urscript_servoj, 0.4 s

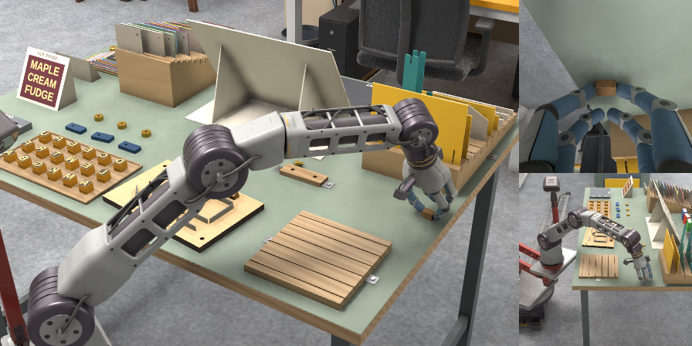R joints 18 43 50 13 67 -124, 1071 -187 868, 40 9 -91, -23 97 0, 26, tips 18 -20 147, 18 22 147, -18 9 147, -18 -9 147. Torso joints 111. Base. Camera 124 -1143 1758, 41 74 -53, 87 -50 -3
servoj([0.3064, 0.7479, 0.8679, 0.2256, 1.1688, -2.1589])
rq_move(203)
set_thumb([0.018, -0.020, 0.147])
set_index([0.018, 0.022, 0.147])
set_middle([-0.018, 0.009, 0.147])
set_ring([-0.018, -0.009, 0.147])
set_torso([0.111])
set_base([0.000, 0.000, 0.0000])

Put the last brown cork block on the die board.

rq_move(239)
set_thumb([0.018, -0.016, 0.147])
set_index([0.018, 0.018, 0.147])
set_middle([-0.018, 0.004, 0.147])
set_ring([-0.018, -0.004, 0.147])
